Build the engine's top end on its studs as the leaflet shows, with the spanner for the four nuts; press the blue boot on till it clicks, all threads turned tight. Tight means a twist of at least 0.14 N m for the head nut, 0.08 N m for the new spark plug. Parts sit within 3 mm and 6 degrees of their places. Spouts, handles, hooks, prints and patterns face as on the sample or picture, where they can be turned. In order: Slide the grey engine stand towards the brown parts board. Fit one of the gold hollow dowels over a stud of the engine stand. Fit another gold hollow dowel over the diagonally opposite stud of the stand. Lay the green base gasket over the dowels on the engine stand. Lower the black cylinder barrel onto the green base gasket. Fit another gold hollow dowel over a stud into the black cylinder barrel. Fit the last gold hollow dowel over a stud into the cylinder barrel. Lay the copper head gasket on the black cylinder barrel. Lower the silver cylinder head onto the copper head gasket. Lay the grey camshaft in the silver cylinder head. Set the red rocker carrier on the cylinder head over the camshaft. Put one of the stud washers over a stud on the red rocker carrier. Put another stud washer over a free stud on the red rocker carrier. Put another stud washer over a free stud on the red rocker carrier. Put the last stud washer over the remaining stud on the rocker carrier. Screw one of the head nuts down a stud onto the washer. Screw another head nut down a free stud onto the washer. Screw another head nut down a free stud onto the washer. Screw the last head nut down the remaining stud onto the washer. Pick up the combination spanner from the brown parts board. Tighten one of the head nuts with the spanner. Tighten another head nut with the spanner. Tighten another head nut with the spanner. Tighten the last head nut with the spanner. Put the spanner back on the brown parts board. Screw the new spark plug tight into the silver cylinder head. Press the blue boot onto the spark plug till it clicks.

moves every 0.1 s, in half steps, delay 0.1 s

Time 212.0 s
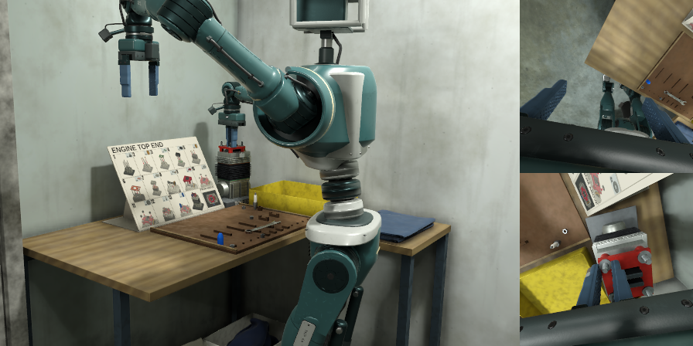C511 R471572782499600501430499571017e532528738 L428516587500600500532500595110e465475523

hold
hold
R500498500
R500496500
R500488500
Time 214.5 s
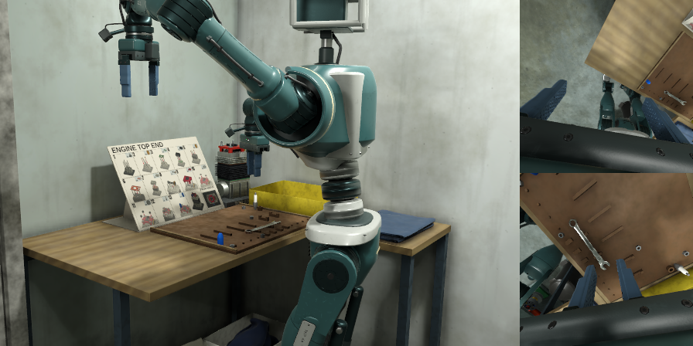C511 R496587688499600500447499585031e551538740 L428516587500600500532500595110e465475523

R524572405500508500500
R523580413498508500500
R519586422498506500500
R516584442500504500500
R510574463
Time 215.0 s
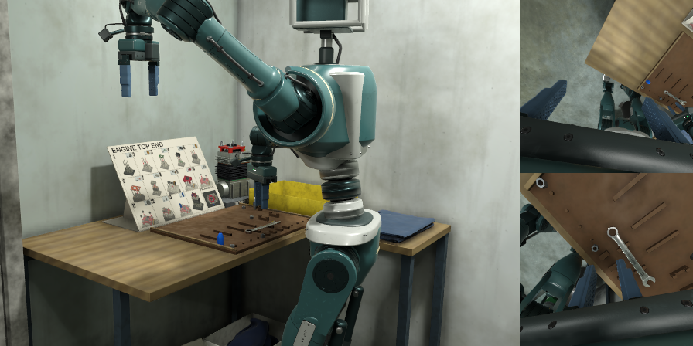C511 R502606667499600500452500588031e541554733 L428516587500600500532500595110e465475523

R505560481500502500500
R502548490
R501528496
R500510498
hold
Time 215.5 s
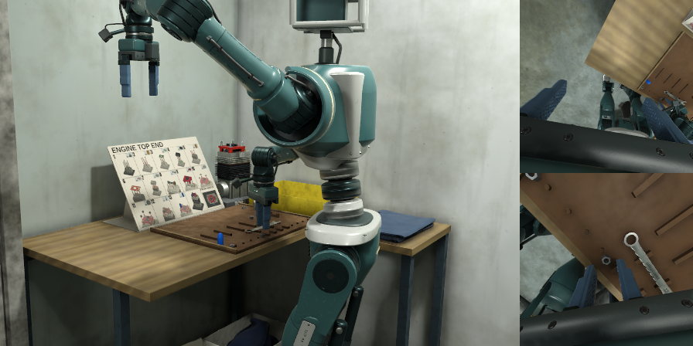C511 R503619663499600500453500588031e541562728 L428516587500600500532500595110e465475523

hold
R500508502500500500487
R498516502500502500500
R500522500
R500522498
R500522500
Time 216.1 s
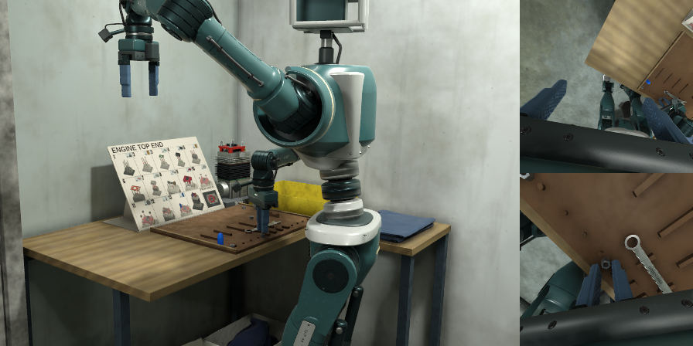C511 R503623663499600500454500589018e541563728 L428516587500600500532500595110e465475523

R500520500
R500512500
R500504500
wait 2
R500500500500500502483
hold
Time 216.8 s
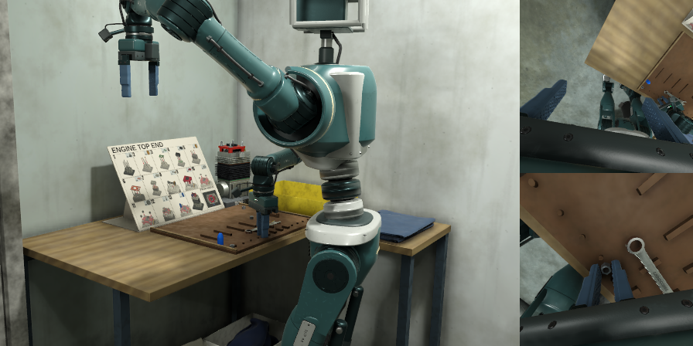C511 R503626663499600500454500589018e542564727 L428516587500600500532500595110e465475523

R500500500500500500500
hold
hold
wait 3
R500494500
R500482500
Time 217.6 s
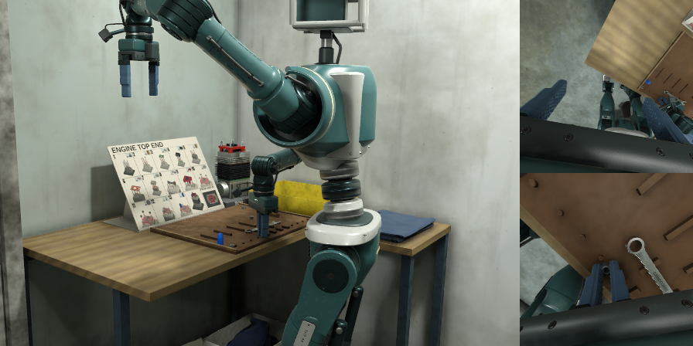C511 R503626663499600500454500589012e542564727 L428516587500600500532500595110e465475523

R500466502
R499454504e488480512
R496440511500496500500
R494424521500488500500
R492414537500480498500
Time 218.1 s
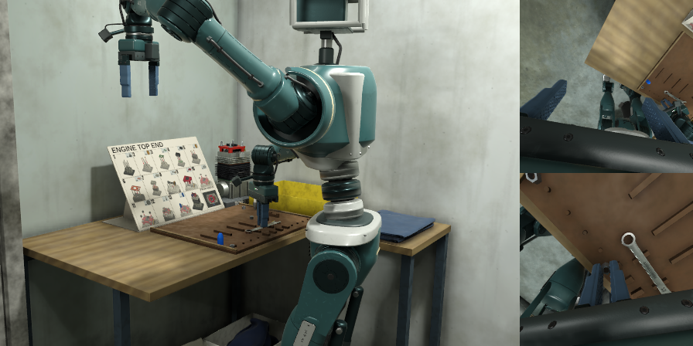C511 R502616664499600500453500588012e541560730 L428516587500600500532500595110e465475523

R487412553500474498500
R481416566500470500500
R479422576500468500500
R478430583500464498500
R477438589500460498500
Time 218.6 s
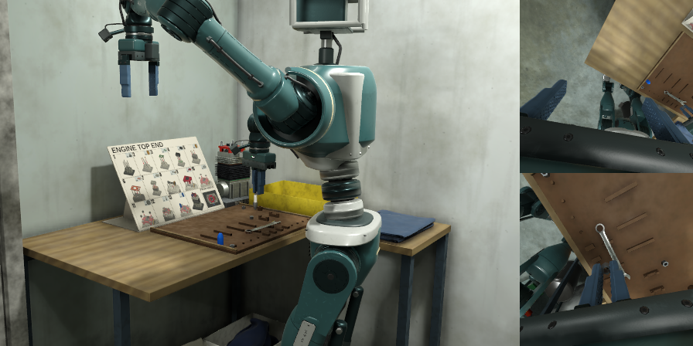C511 R498593679499600500433499574012e546543738 L428516587500600500532500595110e465475523

R476444593500458500500
R474448595500456500500
R473452597500456500500
R473456599500454500500
R475462601502454500500
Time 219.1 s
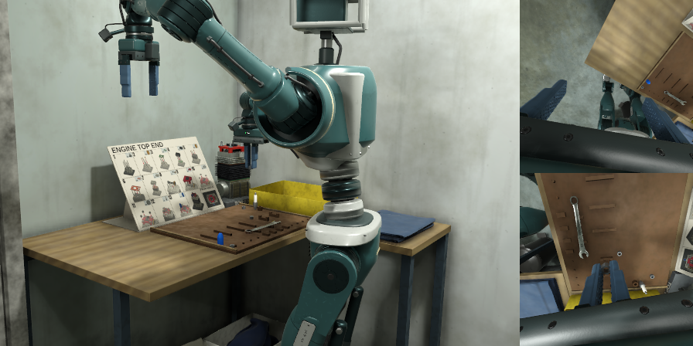C511 R491577704499600499410500543012e557531742 L429516587500600500532500595110e465475523

R473466601502454500500
R472468603502454500500
R472470605502454500500
R472472605502456500500
R472474605502456500500
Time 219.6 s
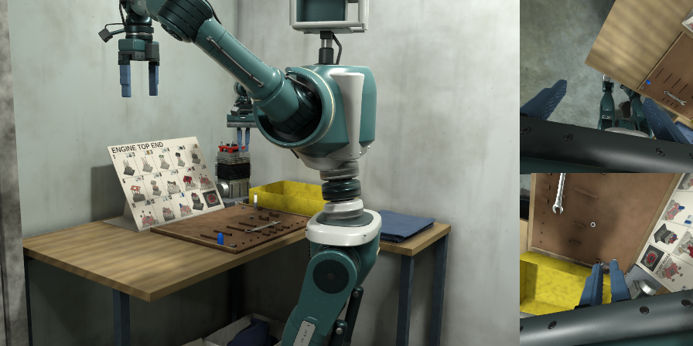C511 R483567734499600500400499498012e556528742 L428516587500600500532500595110e465475523

R470480604502458500500
R470484606502462500500
R470486606502464500500
R470488606502468500500
R471496600502472500500
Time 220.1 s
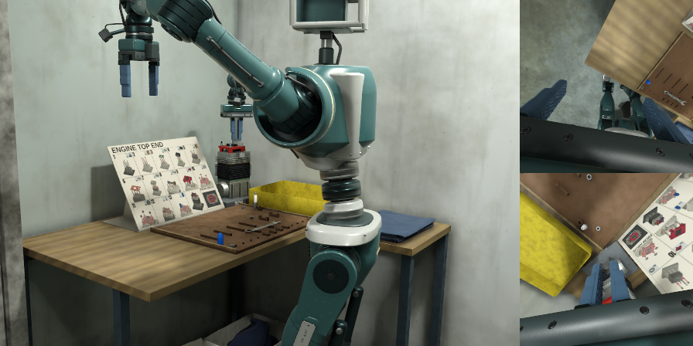C511 R475562763499600499407499463012e543527741 L428516587500600500532500595110e465475523

R475502589504478501500
R480510568504486499500
R488514545
R492514523
R497508508502498500500
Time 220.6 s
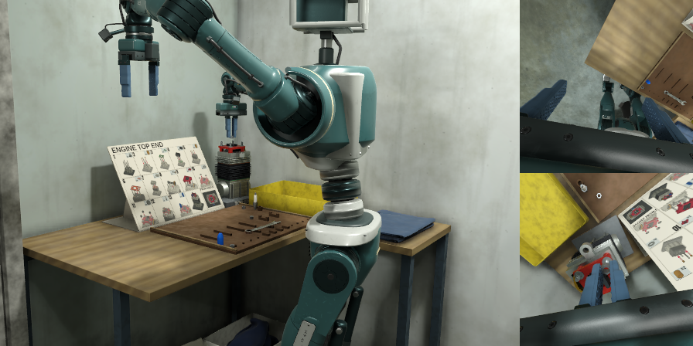C511 R471563781500600500413500451012e530525738 L428516587500600500532500595110e465475523

R498502502
hold
hold
R500502500
R500508500
R500510500500500502500
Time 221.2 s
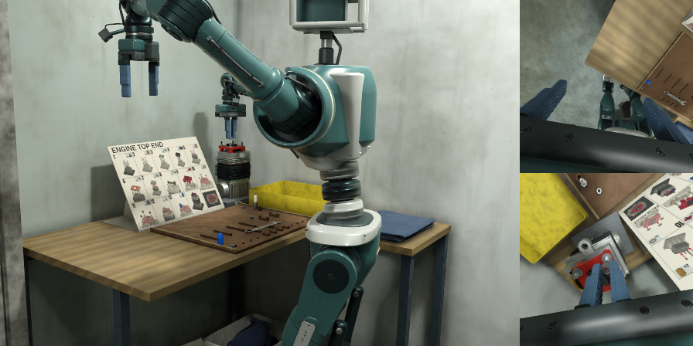C511 R470564782500600501413500451012e530525738 L428516587500600500532500595110e465475523

R498512500
R500512500
R500512498
R500510500
R500510500
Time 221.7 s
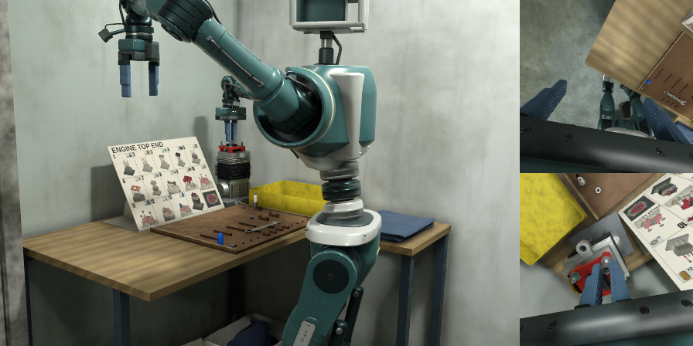C511 R470567781499600501413499451012e531526738 L428516587500600500532500595110e465475523

R500512500
R500512500
R500508500
hold
hold
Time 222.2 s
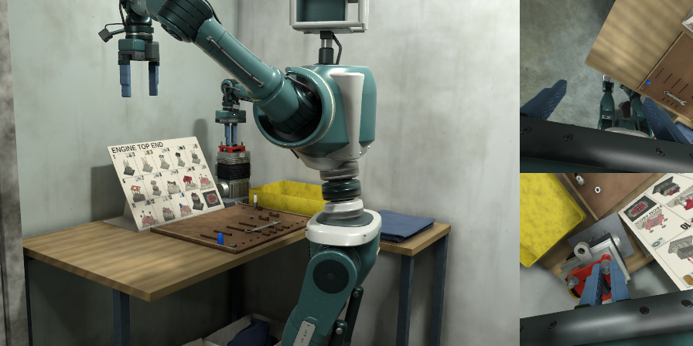C511 R470570781499600500413499451012e531527738 L428516587500600500532500595110e465475523

hold
R500502500500506500500
R500502500500518500500
R500502500500552500500
R500502500500588500500
R500502500500604500500
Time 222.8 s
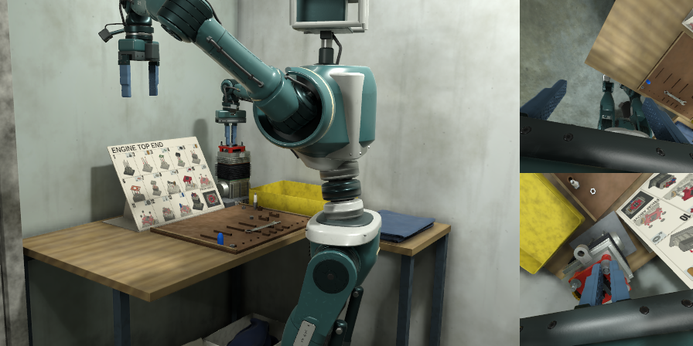C511 R470570781499600501403499476012e531527738 L428516587500600500532500595110e465475523

R500502500500608500500
R500502502500608502500
R500502502500608502500
R500502502500608502500
R498502502500608502500
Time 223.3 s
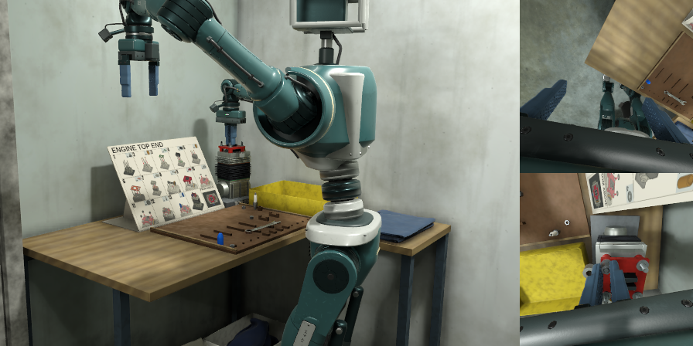C511 R470570781499600500427499568012e531528738 L429516587500600501532500595110e465475523

R498502502500608502500
R498502502500608502500
R498502502500608502500
R498502502502608502500
R498502502502608500500
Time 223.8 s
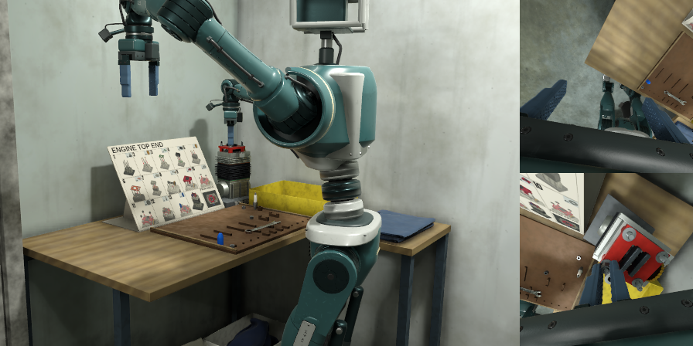C511 R470570781499600500508500600012e531529737 L429516587500600501532500595110e465475523

R498502502500608502500
R498502502500608502500
R500502502500608500500
R499502504500608500500
R499502504500606500500
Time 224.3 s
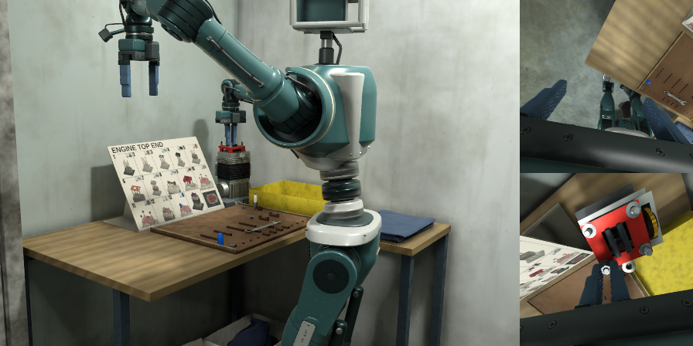C511 R470570781499600500593501537012e530530737 L429516587500600501532500595110e465475523

R499502504502608502500
R499502504502608502500
R499502504500608502500
R499502504500608502500
R499502504500608500500
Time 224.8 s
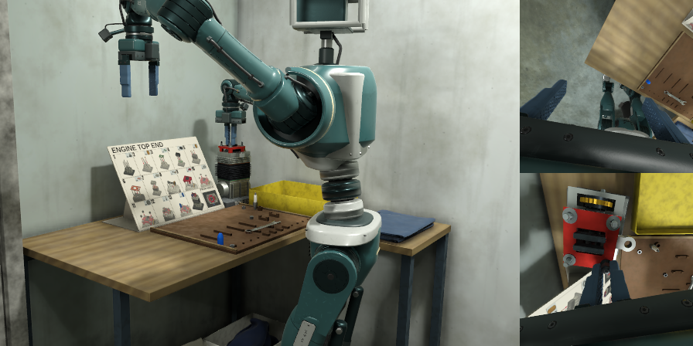C511 R470570781499600501582501443012e530531737 L429516587500600501532500595110e465475523

R500502502500608500500
R500502502500608502500
R500500502500606502500
R500500502500590500500
R500500502500570500500
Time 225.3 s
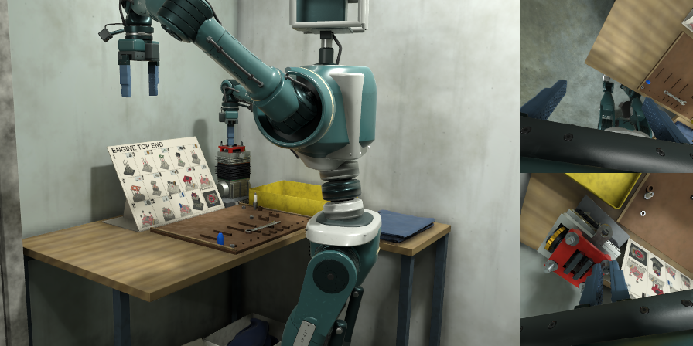C511 R470570781499600501506501400012e529532736 L428516587500600500532500595110e465475523

R500500502502540502500
hold
R500500502500502500500
hold
hold
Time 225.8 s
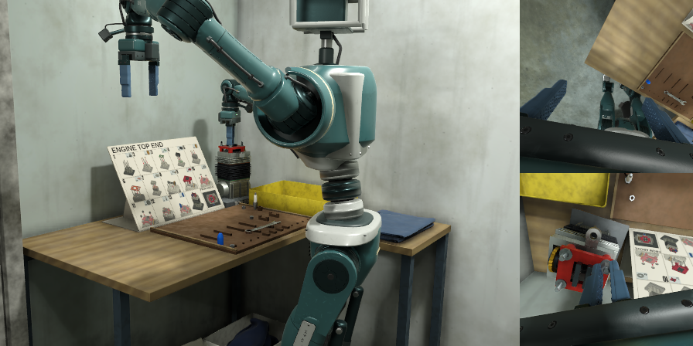C511 R470570781499600501473500404012e529533736 L429516587500600500532500595110e465475523

R500500502500494500512
R500500502500480500500
R500500502500444500500
R500500500500410500500
R500500498500394500500
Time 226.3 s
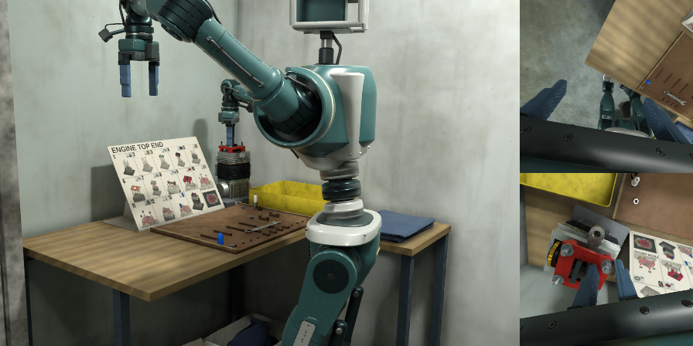C511 R470570782499600501501501400024e529532736 L428516587500600500532500595110e465475523

R500500500502390500500
R500500500502388500500
R500500500500388498500
R500500500500388498500
R500500500500390498500
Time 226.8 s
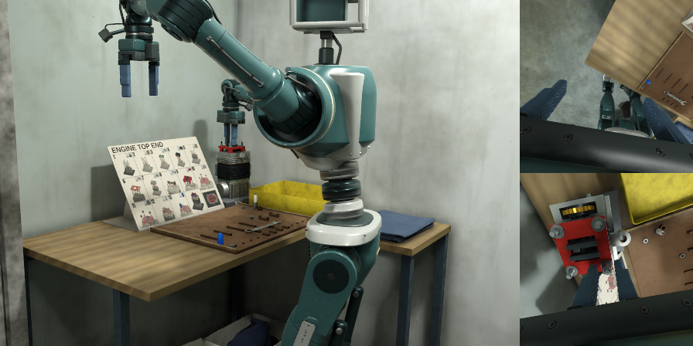C511 R470570781499600501586501449024e530530737 L429516587500600500532500595110e465475523

R500500500500390500500
R500500500500388500500
R500500500500388500500
R498500498500390498500
R500500500500390498500
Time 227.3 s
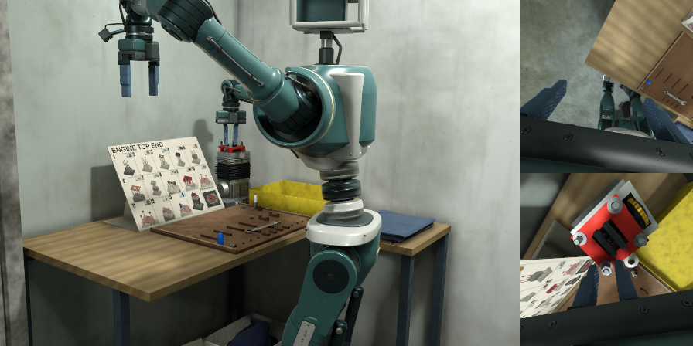C511 R470570781499600501588501548024e531529737 L428516587500600500532500595110e465475523

R500498500500390500500
R500500500500390500500
R500500500500388500500
R500500500500388500500
R500500500500390500500
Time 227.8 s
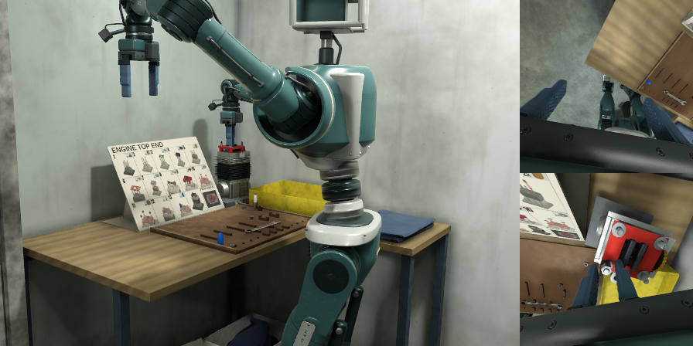C511 R470570781499600501505499600024e531528738 L428516587500600500532500595110e465475523

R500500500500390500500
R500500500500390500500
R500500500500388498500
R500500500502388498500
R500500500500388500500
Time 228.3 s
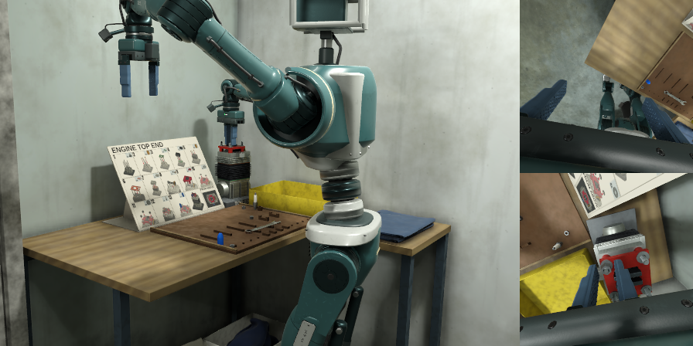C511 R470570781499600501423499564024e531527738 L429516587500600500532500595110e465475523

R500500500500392500500
R500500500500408500500
R500500500500428498500
R500498500500460500500
R498500498500486500500
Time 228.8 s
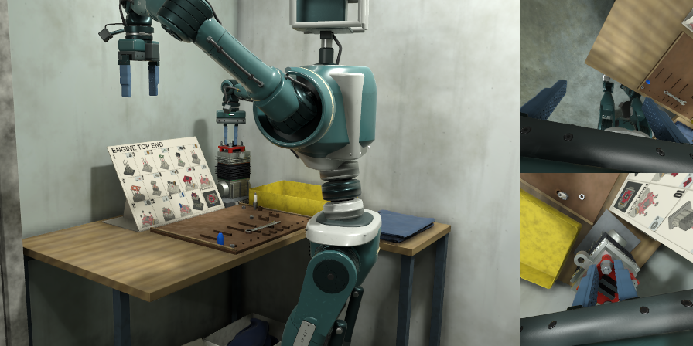C511 R470570781499600501403499477024e532526738 L428516587500600500532500595110e465475523

hold
hold
hold
hold
R500500500500506500476
R500500500500518500500
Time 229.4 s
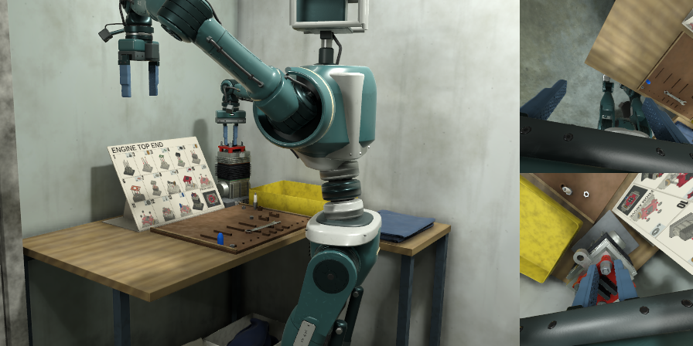C511 R470570781499600501403499475024e532526738 L428516587500600500532500595110e465475523

R500500500500554500500
R500500500500590502500
R500500500500606502500e498510500
R500500500500610502500
R500500500500612502500
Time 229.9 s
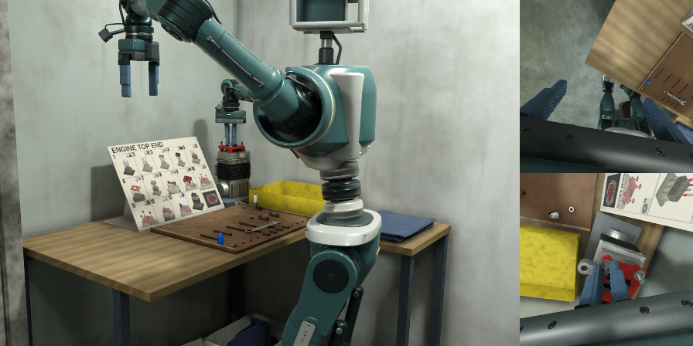C511 R470570781499600501409499541012e531528738 L428516587500600500532500595110e465475523

R500500500500612502500
R500500500500610502500
R500500500500610502500
R500500500500610502500
R500500500500610502500
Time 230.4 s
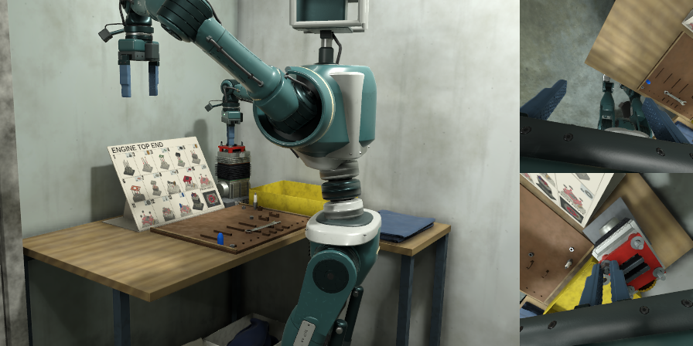C511 R470570781499600501488499599012e531528738 L428516587500600500532500595110e465475523

R500500500500610502500
R500500500500612502500
R500500500500612502500
R500500500500610502500
R500500500500610500500
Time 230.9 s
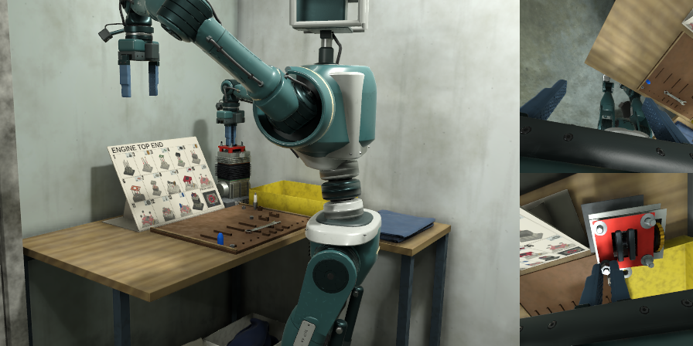C511 R470570781499600501579500561012e531529738 L428516587500600500532500595110e465475523

R498498500500610500500
R498498500500610502500
R498498500500610502500
R500498500500610502500
R498498500500612502500
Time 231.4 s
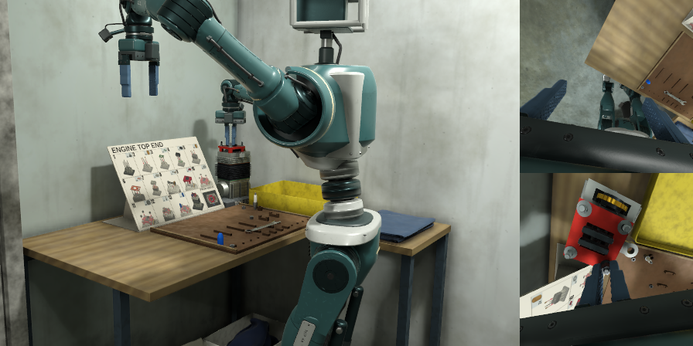C511 R470570781499600501594501465012e530530737 L429516587500600500532500595110e465475523

R498498500500612502500e495512495
R498498500500610502500
R498498500500610502500
R498498500502608502500
R498498500502592502500
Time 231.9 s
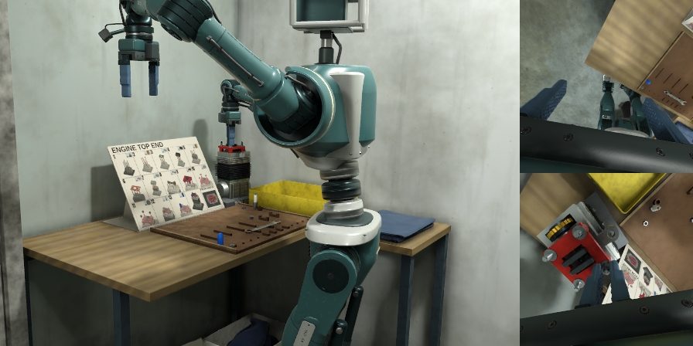C511 R470570781500600501518501402012e529533736 L428516587500600500532500595110e465475523

R498498500500570502500
R498498500500540502500
hold
R498498500500502502500
hold
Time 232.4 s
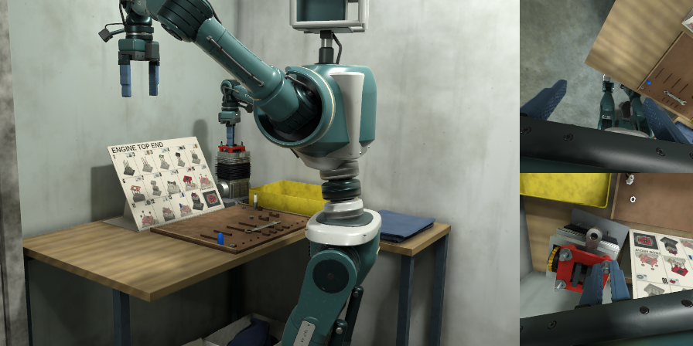C511 R470570781499600501475500403012e528533736 L429516587500600500532500595110e465475523

R498498500502498500512
R498498500502494500500
R500498500500482500500
R502500502500446500500
R502502502500410500500
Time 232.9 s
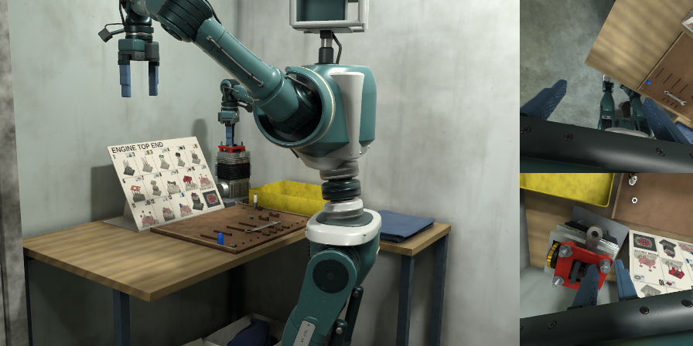C511 R470570781499600501494501400024e529533736 L428516587500600500532500595110e465475523

R500502500500394500500
R500500500500390498500
R500500500500388498500
R500500500500390500500
R500500500500390500500
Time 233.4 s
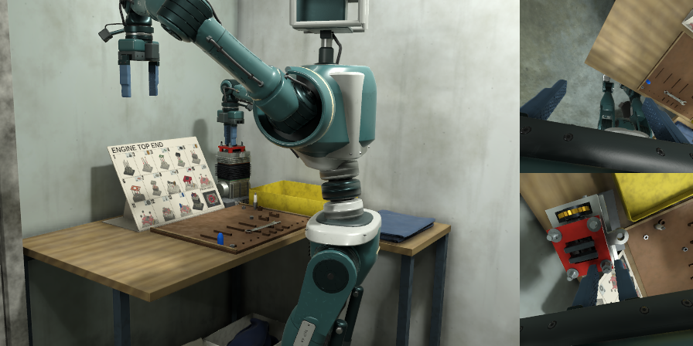C511 R470570781499600501575501434024e530531737 L428516587500600500532500595110e465475523

R500498500500388498500
R500500500500388498500
R500500500500390500500
R502500500500390500500
R502500500500388500500
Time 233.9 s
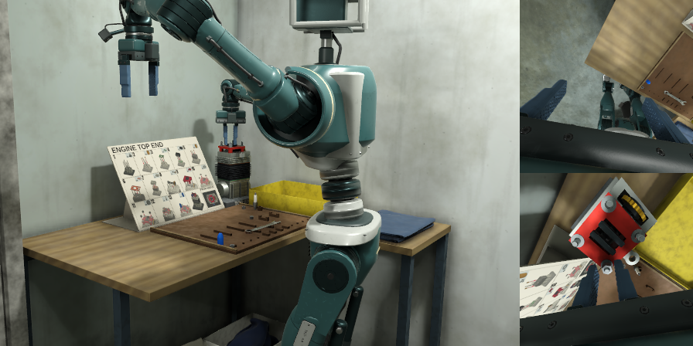C511 R470570781499600501592501539024e531530737 L428516587500600500532500595110e465475523

R500500500500388500500
R500500500500390498500
R500500500502390498500
R498500500500388500500
R500500500500388500500
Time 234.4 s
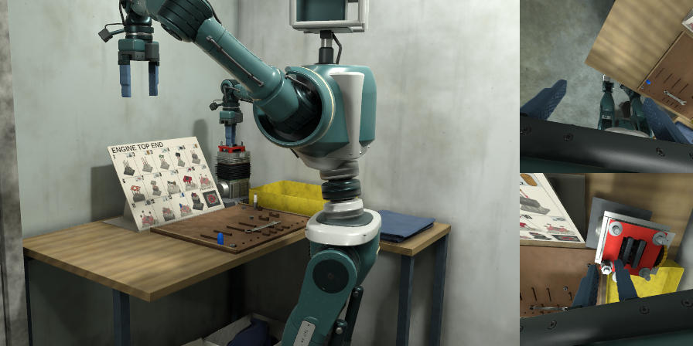C511 R470570781499600501513499599024e531528738 L428516587500600500532500595110e465475523

R500500500500390500500
R502498500500390498500
R500498500500390498500
R498500500500390500500
R500500500500388500500
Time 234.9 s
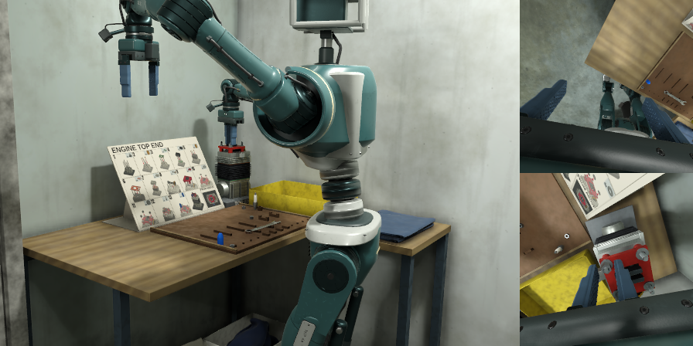C511 R470570781499600501422499563024e531527738 L428516587500600500532500595110e465475523

R502500500500388500500
R500500500500392498500
R500500500500408498500
R498500500500428500500
R500500500500460500500
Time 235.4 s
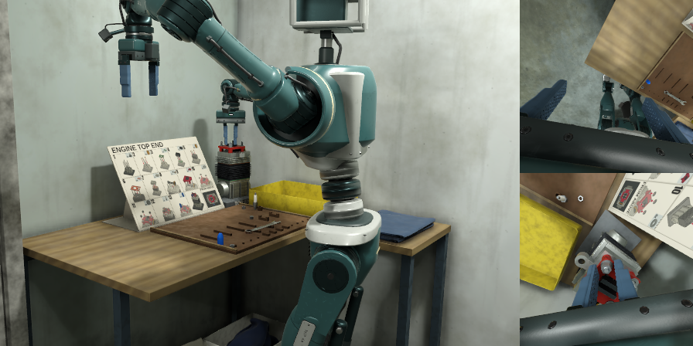C511 R470570781499600501402499479024e532526738 L428516587500600500532500595110e465475523

R500500500500486500500
hold
hold
R500500500500506500476
R500500500500518500500
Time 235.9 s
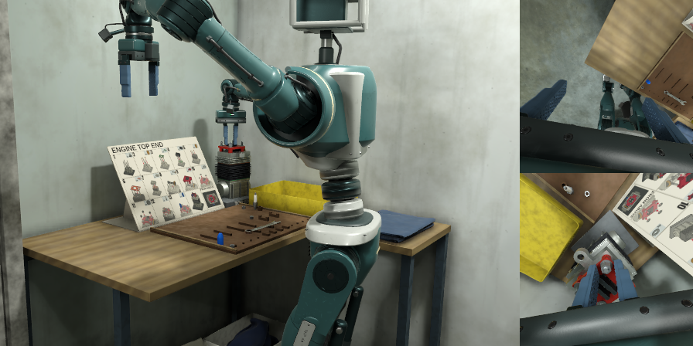C511 R470570781499600501403499474022e532526738 L428516587500600500532500595110e465475523

R500500500500554500500
R500500498500590500500
R500500498500608500500
R500500500500610502500
R500500500500612502500e500510498
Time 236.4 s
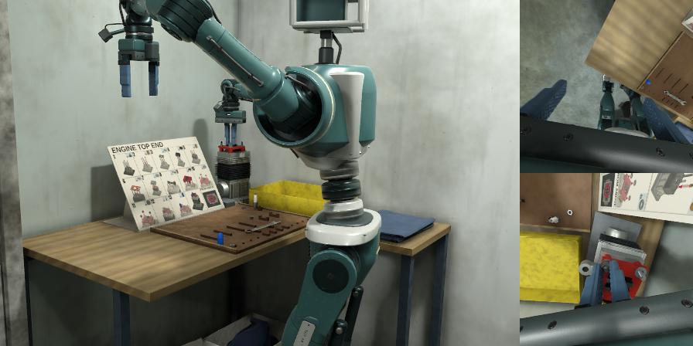C511 R470570781499600501413499549012e532527738 L428516587500600500532500595110e465475523

R500500500500612502500
R500500500500612502500
R500500500500610502500
R500500500500610502500
R498500500500612502500
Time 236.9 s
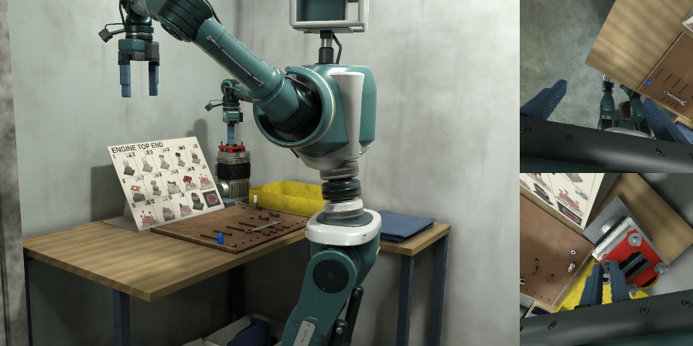C511 R470570781499600501497499600012e531528738 L428516587500600500532500595110e465475523

R498500500500612502500
R500500500500610502500
R500500500500610502500
R500500500500612500500
R500500500500612500500
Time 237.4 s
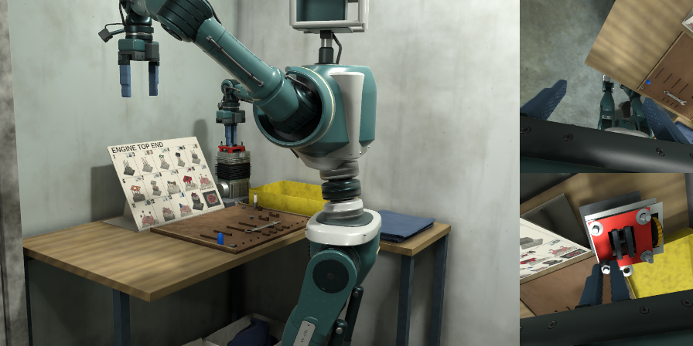C511 R470570781499600501585500553012e531529738 L428516587500600500532500595110e465475523

R500500500500610502500
R500500500500610502500
R500500500500612502500
R500500500500612502500
R500500500500610502500e494510499
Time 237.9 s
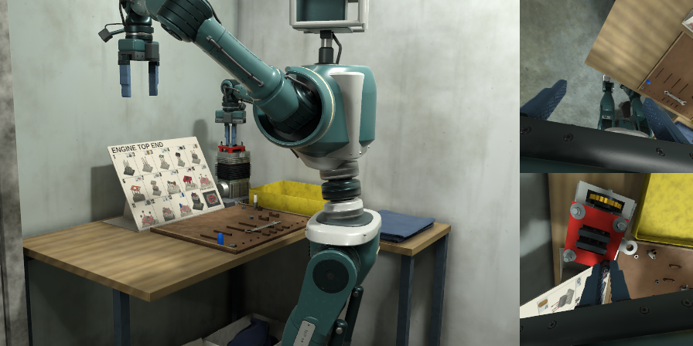C511 R470570781499600501593501464012e531530737 L428516587500600500532500595110e465475523

R500500500500610502500
R500500500500612502500
R500500500500612502500
R500500500500608502500
R500498500500592502500
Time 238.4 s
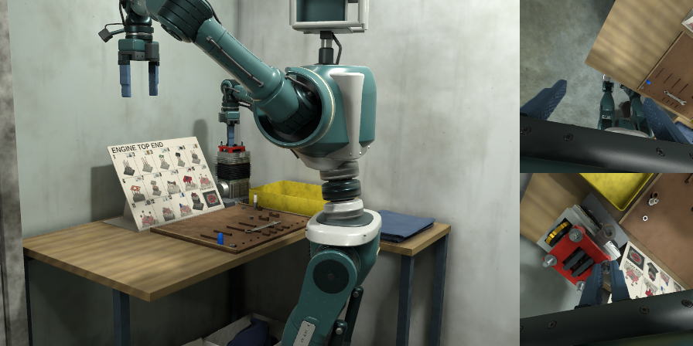C511 R470570781499600501518501402012e530532737 L428516587500600500532500595110e465475523

R500498500500572500500
R500498500500540500500
R500498500500514500500
hold
hold
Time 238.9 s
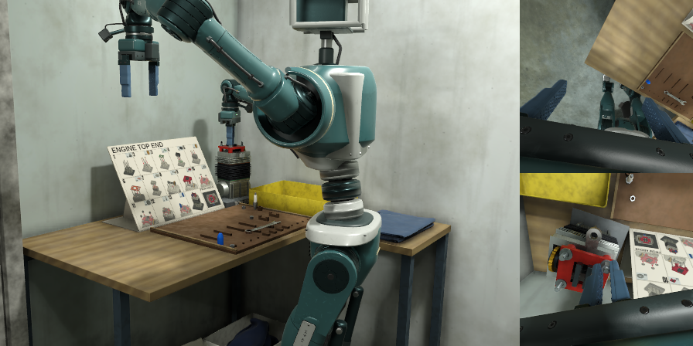C511 R470570781499600501474501403012e529533736 L428516587500600500532500595110e465475523

R500498500500494500512
R500498500500482500500
R500498500500448500500
R500500500500414500500
R500502500500398500500
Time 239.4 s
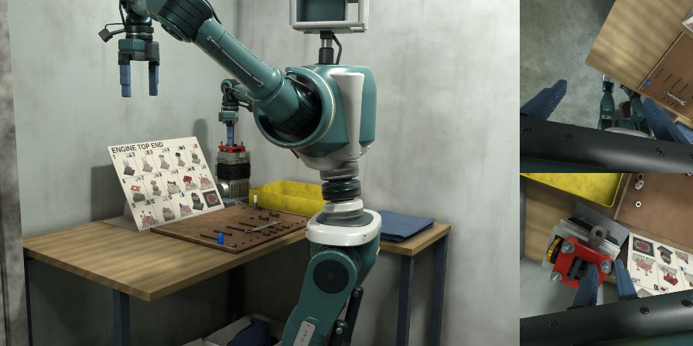C511 R470570781499600501511501401024e529532737 L428516587500600500532500595110e465475523

R500500500500396498500
R500500500500394498500
R500500500500394500500
R500500500500396500500
R500500500500396500500
